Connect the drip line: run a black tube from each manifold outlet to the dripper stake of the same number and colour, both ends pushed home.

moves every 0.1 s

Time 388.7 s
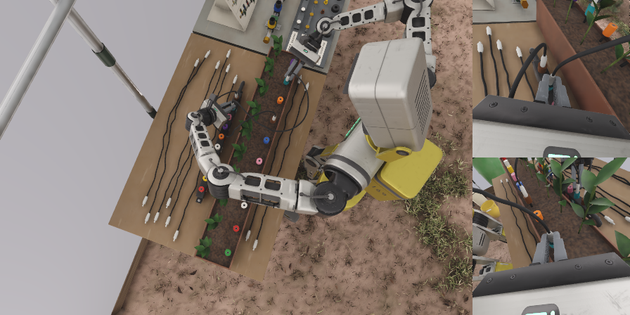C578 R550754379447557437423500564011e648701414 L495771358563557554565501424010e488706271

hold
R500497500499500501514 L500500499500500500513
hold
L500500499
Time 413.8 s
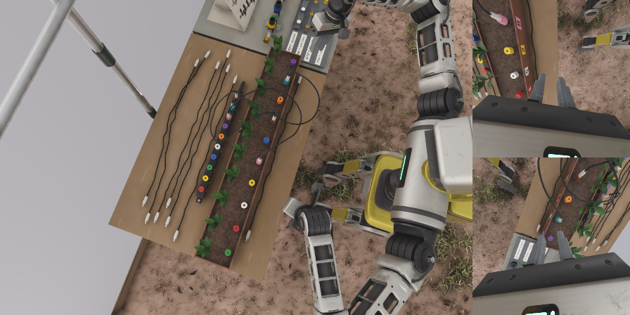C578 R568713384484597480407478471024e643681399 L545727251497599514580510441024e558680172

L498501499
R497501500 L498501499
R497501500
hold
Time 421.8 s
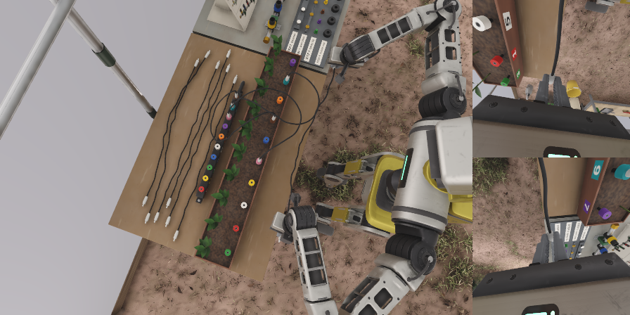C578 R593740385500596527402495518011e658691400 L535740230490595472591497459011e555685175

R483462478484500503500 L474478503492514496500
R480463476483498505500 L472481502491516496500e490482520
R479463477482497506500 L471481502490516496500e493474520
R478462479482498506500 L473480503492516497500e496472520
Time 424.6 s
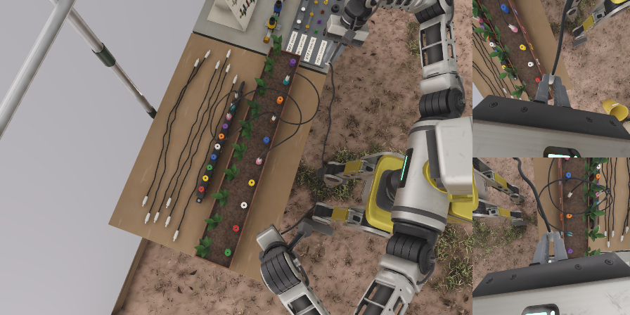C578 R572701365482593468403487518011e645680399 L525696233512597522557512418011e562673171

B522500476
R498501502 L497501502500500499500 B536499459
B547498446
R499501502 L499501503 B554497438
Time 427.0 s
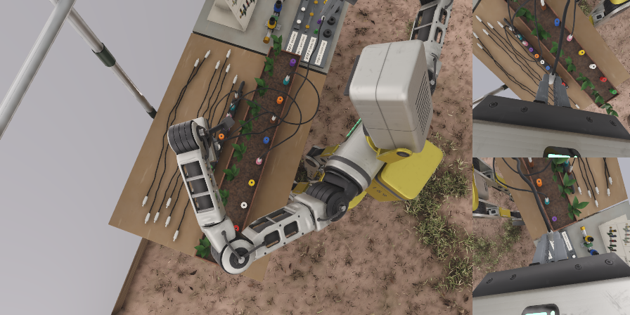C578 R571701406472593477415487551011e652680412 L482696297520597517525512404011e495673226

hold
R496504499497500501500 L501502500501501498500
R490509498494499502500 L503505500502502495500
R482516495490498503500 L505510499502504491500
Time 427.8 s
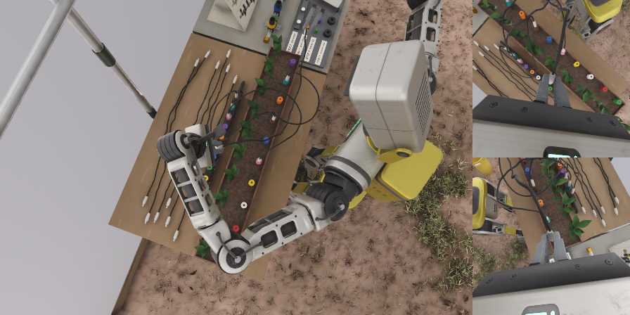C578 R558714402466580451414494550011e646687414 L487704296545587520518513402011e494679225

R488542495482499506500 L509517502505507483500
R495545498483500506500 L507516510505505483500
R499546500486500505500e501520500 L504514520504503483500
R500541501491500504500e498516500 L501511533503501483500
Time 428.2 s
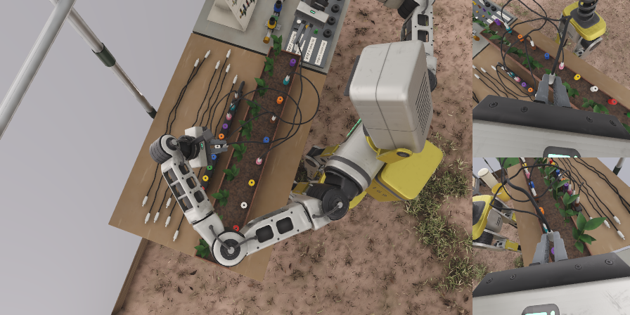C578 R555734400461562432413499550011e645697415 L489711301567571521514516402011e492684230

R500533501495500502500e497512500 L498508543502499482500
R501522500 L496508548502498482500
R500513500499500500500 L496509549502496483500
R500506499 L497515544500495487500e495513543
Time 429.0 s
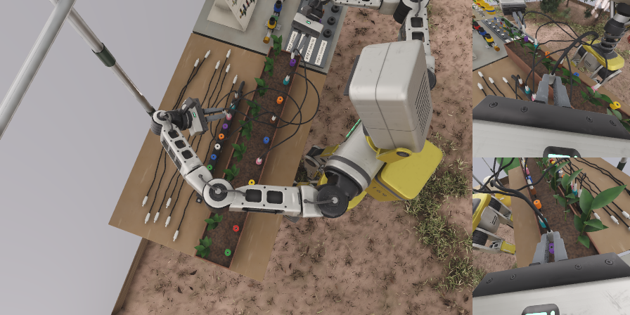C578 R555745401459558429413500550011e644701415 L487730334583546533534507406011e486694260

L498550511493488506500
L498549509493490505500
L499546507494491505500e500510502
L500538505496494504500
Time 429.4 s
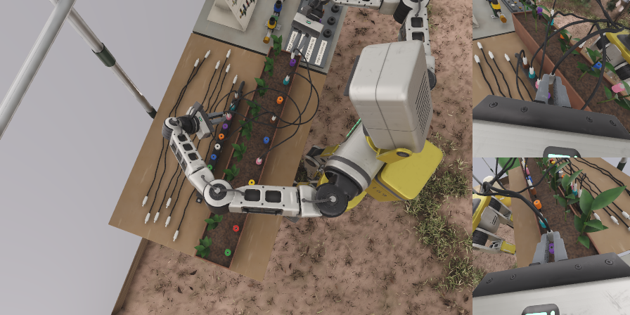C578 R555745401459558429413500550011e644701415 L487751338573555540548501412011e486700260

L500529503498497502500
L499521501
L499512500
L500505500
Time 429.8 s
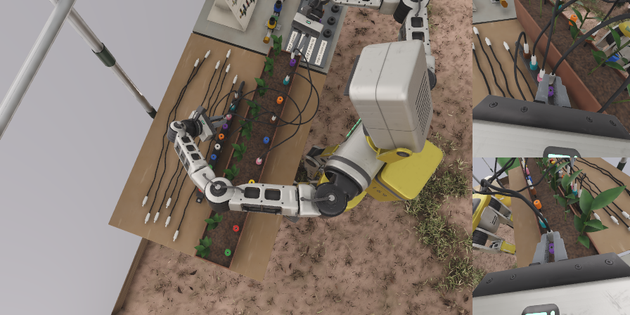C578 R555745401459558429413500550011e644701415 L486761339571557541550500413011e487704261

L500502500
L500501500
hold
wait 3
L501500499
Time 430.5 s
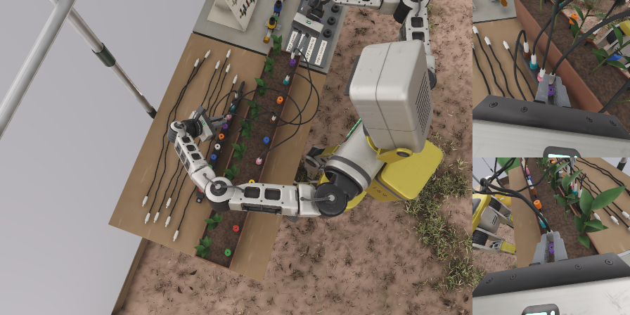C578 R555745401459558429413500550011e644701415 L487762339571557541550500413011e487705262

hold
hold
hold
R504507500501500502500 L500507496502499501500
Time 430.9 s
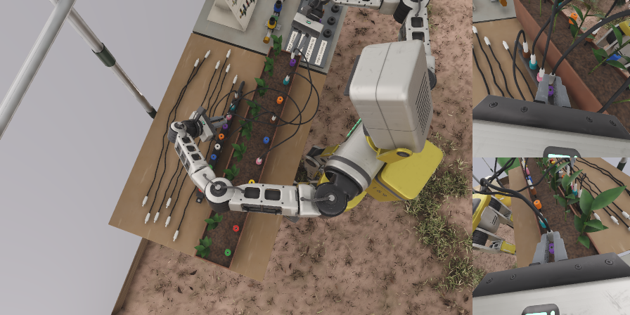C578 R555745401459558429413500550011e644701415 L487762339571557541550500413011e487705261

R508514501501500504500 L500513493503499502500
R507513501501500504500 L500514493503500501500
R504510501 L500511496
R502510500 L499510498501500500500
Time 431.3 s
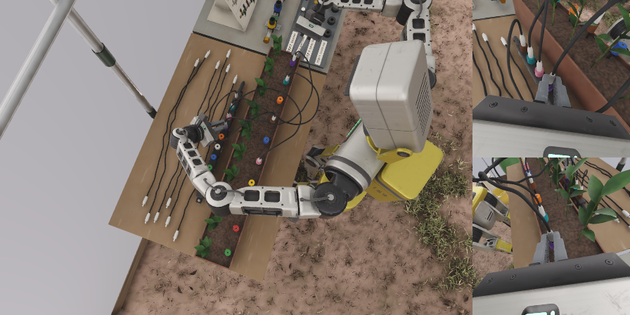C578 R557750401457557430413495550011e647703414 L487767336570557543550504414011e487707258

R501512500 L499510500500500501500
R500517500502500499500 L499519500498500503500
R500524500504500497500 L499528500497500505500
R500525501504500496500 L499531499496500506500
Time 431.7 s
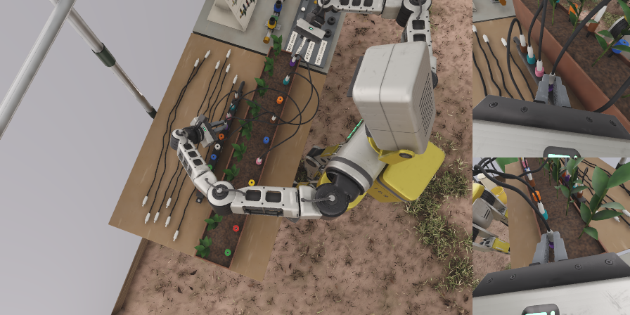C578 R557753400455557431414493550011e646704414 L487768336570556545550507414011e488709260

R501526502 L499533499
R501526502504500494500
L499523500495499504500
hold
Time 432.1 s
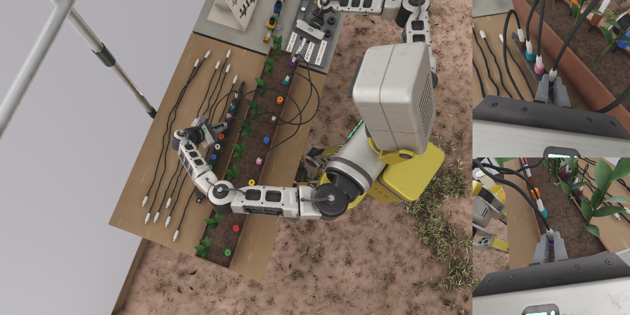C578 R557755401456557431414493550011e646704414 L487771336569557544550506414011e488710260

R500517501 L499519500
R500507501500499497500 L499509500497500502500
R500497500498499499500 L499499500499500499500
R500495500 L499496501
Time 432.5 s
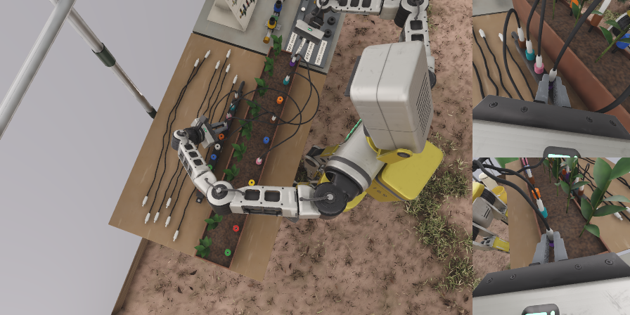C578 R557755401457557430413495549011e646705414 L487771336570557544550505414011e488710259

hold
hold
L501499499
hold
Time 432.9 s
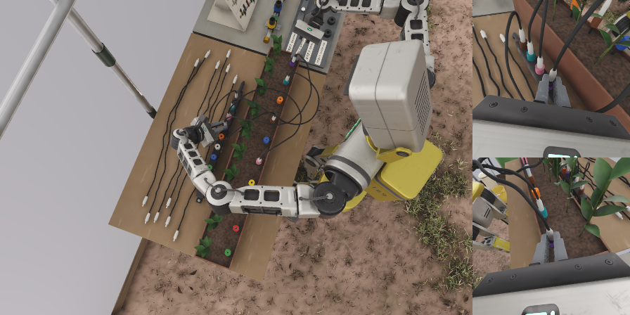C578 R557755401457558430413495549011e646704414 L487770336570557543550505414011e487709259

L500500499
R500499499500500500500
hold
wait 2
R500500499500500500500
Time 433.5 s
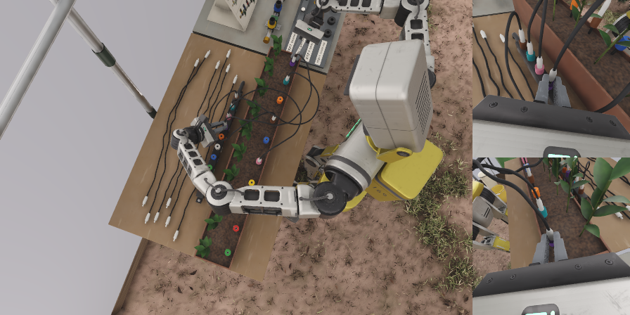C578 R557755401457558431413495549011e646704414 L487770336570557544550505414011e487709259

hold
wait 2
R500500499500500500510
R500500499500500500508
hold
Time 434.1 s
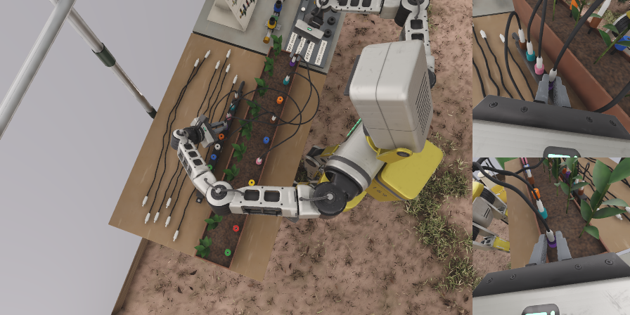C578 R557754400457558431413495549019e646704414 L487770336570557544550505414011e487709259

hold
R501502501
R501499501499500500500
R501496500
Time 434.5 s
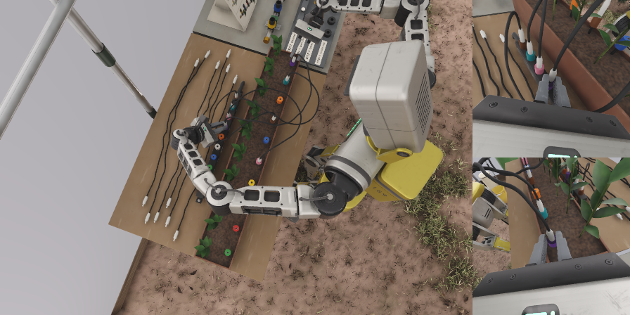C578 R557754401457558430413495549019e646704414 L487770336570557544550505414011e487709259

R500493499499500500500
R499490498499500499500
R499488497499500498500
R498486497499500497500
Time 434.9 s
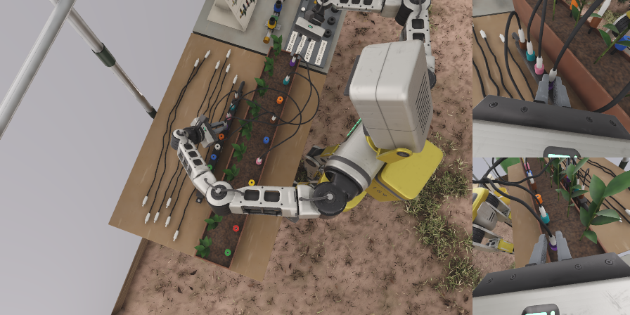C578 R557749400458557429413498549019e646703414 L487770336570557544550505414011e487709259

R498487497
R499491498499500499500
R500495499
hold
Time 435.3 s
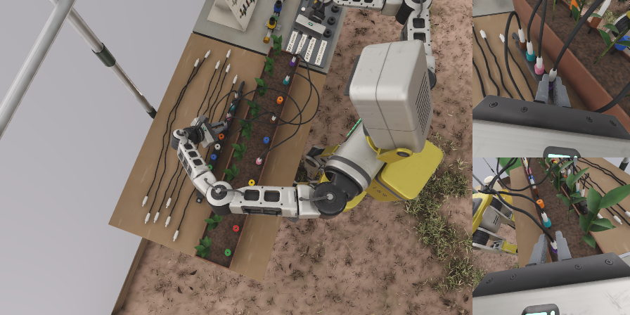C578 R557746399459557429413500549019e646702414 L487770336570557544550505414011e487709259

hold
R499500500500500500489
hold
R500500500
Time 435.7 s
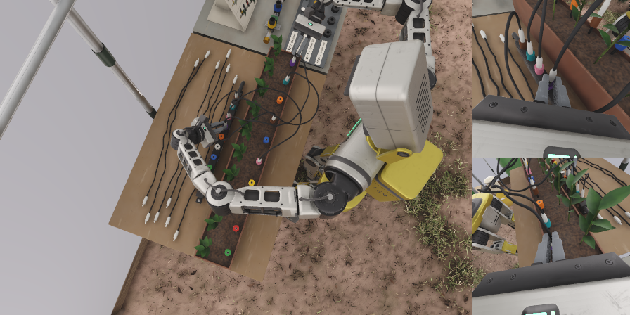C578 R556745399459557429413500549006e646702414 L487770336570557544550505414011e487709259

hold
hold
R500509500502500499500
R499523500504500498500
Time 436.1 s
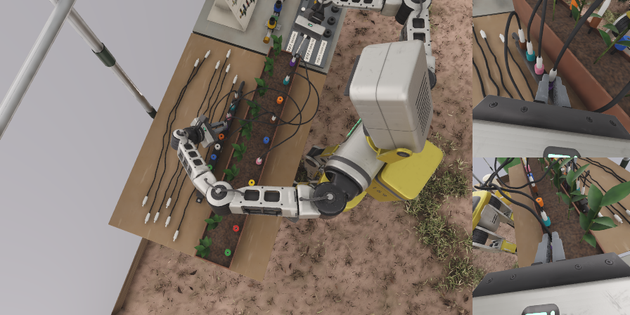C578 R556747399459559430413499549006e646702414 L487770336570557544550505414011e487709259

R499525500504500498500
R502526501503500496500
R502526501
hold
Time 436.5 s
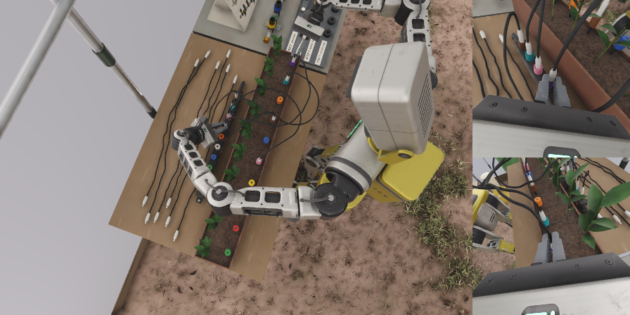C578 R556748399459559430413498549006e645702414 L487770336569557544550505414011e488709259

R502518501501500497500
R502505501499500498500
R502500501499500499500
R501500500
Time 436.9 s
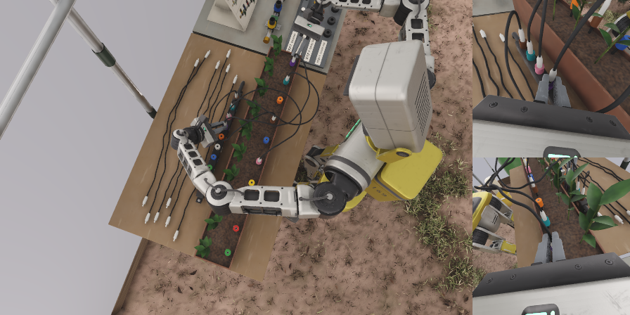C578 R556748399460557428413500549006e645703414 L487770336570557544550505414011e487709259

hold
hold
R500500500
hold
L500498500
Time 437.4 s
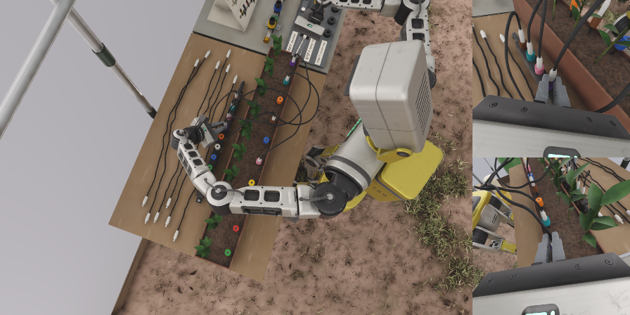C578 R556747399460558429413500549006e645703414 L487770336570557544550505414011e487709259

L501495500
L500490500
L500486500
L500486500
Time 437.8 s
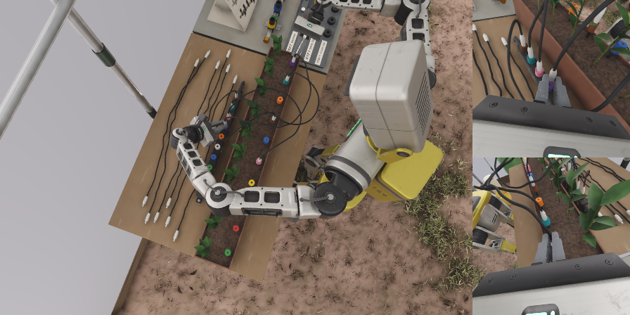C578 R556747399460558429413500549006e645703414 L487766336570557544550505414011e487707257

L500489500
L500493500
hold
hold
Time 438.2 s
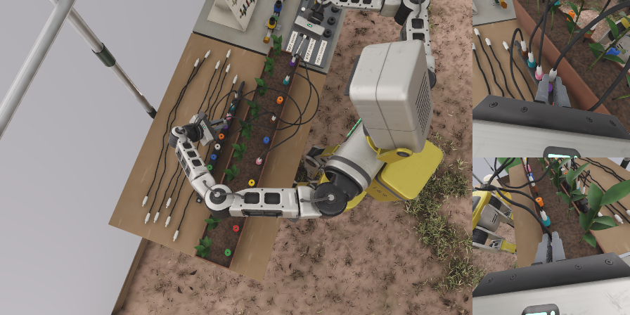C578 R556747399460558429413500549006e645703414 L487762336570557544550505414011e487705257

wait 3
L500501500
hold
hold
R500500500499500500518
L500498500499502501500
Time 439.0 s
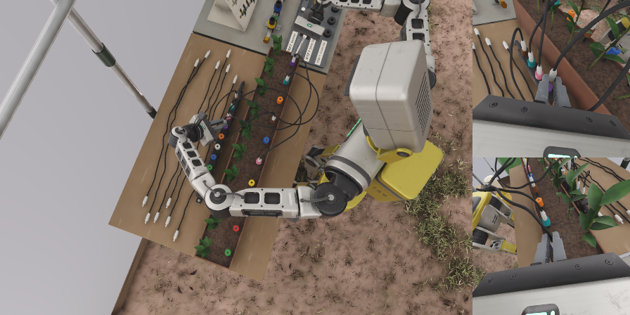C578 R556747399460557429413500549022e645703414 L487762336570557543550505413011e487706257

L500495499498504503500
L501490498497508505500
L502487497496512507500
R501498502 L502484497495514508500
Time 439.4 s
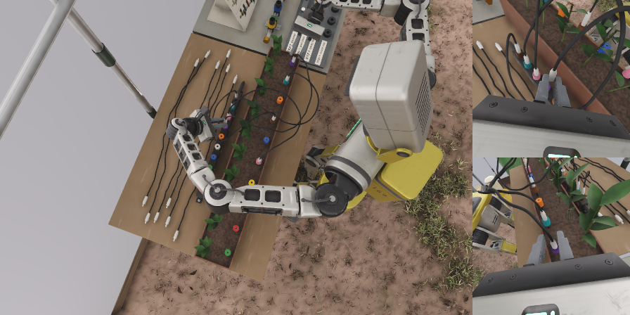C578 R556747399460557429413500549024e645703414 L487758335570565530537504407011e486702260

R502494503 L502482497494515508500
R503488506501501500500 L503482497494516509500
R505481509502501499500 L503482496494516509500
R507472512505500498500e506484500 L503482496494516509500
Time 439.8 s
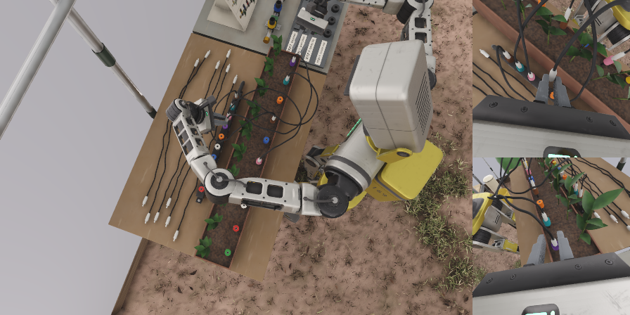C578 R558741402460559430413500550024e647701414 L488750334564576508513499401011e487694266

R507465514508500497500 L502482496494516509500
R508461514511501495500 L502482496494516509500e505478515
R508460512513502493500 L502482496495516509500
R510464510514503493500 L503482496495516509500
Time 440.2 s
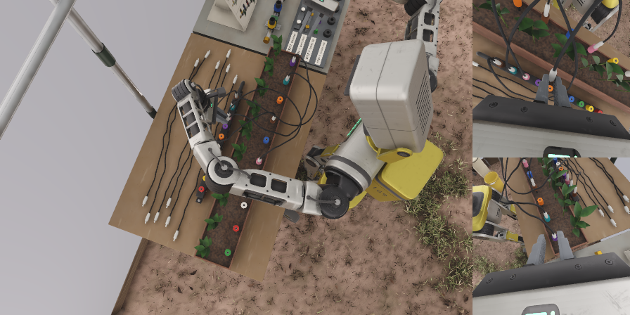C578 R562724408464574443414498552024e648692414 L489742332552584486489491401011e488685273

R511470509515504493500 L502482496494515509500
R512477508515504494500 L502482497494515509500
R512484507513503495500 L503482497495514509500
R509490504509503496500 L502483497496510506500
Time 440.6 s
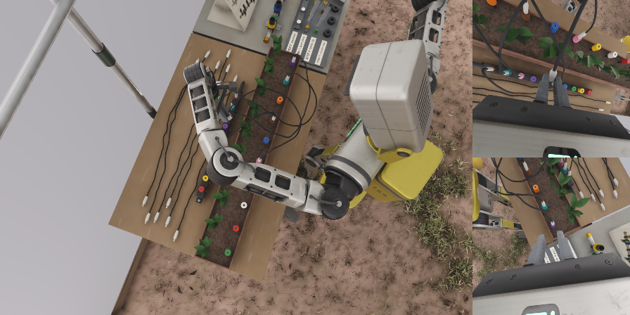C578 R567714411468587462417494556024e651687413 L490733330535589470470480407011e491678278

R505494502506502497500 L501484498497505502500
R502498501 L500486500499498497500
L500487501501491494500
R500500500 L501488501503487491500
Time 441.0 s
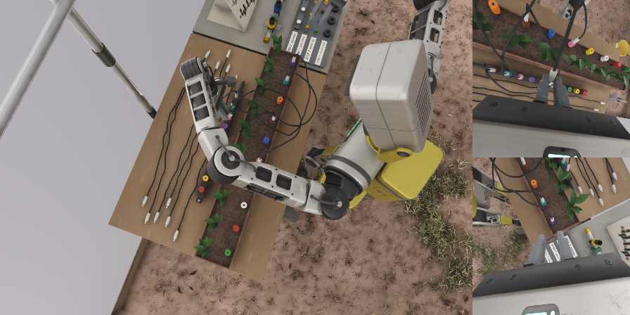C578 R568713412469589466418494557024e651686413 L490727330542586472475481405011e492676278

L500488501504485490500
L500488502503484489500
L500488502503484489500
L500488502504484489500
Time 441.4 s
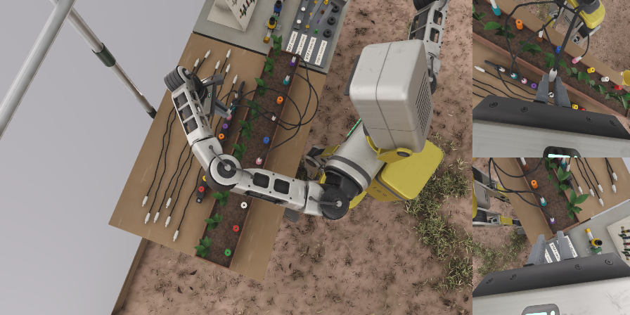C578 R568713412469589465418494556024e651686413 L490722331560579489496489401011e490678273

L500488502504484489500
L499488502503485489500
L499488502503485490500e497502485
L500491502504485490500e497502481
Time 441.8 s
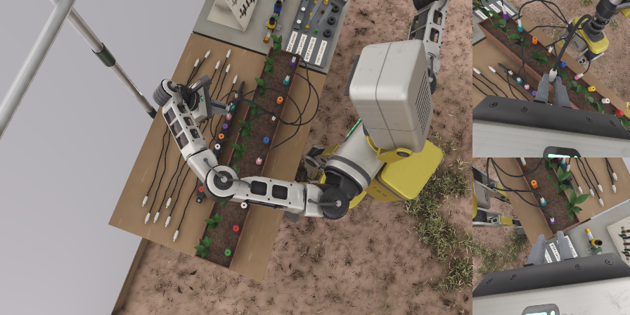C578 R568713412470589465418494556024e651686413 L490717332572568508518493402011e488680267

L500496502504485491500
L498509503504487493500
L497522505504489495500
L496537507504491497500
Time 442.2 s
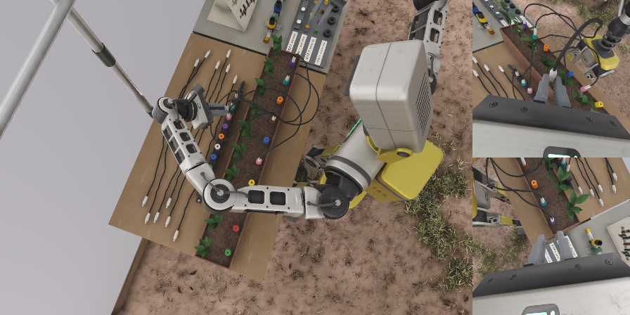C578 R568713412469589465418494556024e651686413 L489723334576560527536496407011e487685259

L495547508504492499500
L495552508504492500500e499521496
L495553508504493501500
L495551507504494501500
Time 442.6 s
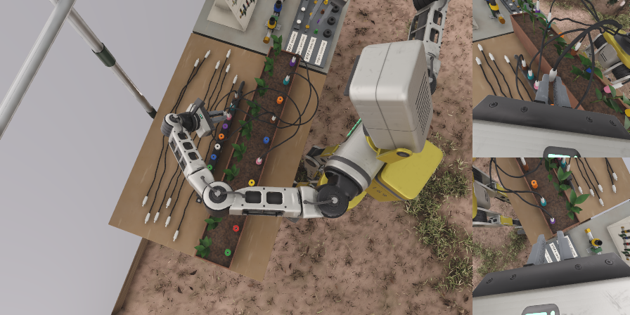C578 R568713412469589465418494556024e651686413 L487746337572558538546501411011e486695258

L496547506503495501500
L497540504502496501500
L499532503
L500521501501499500500
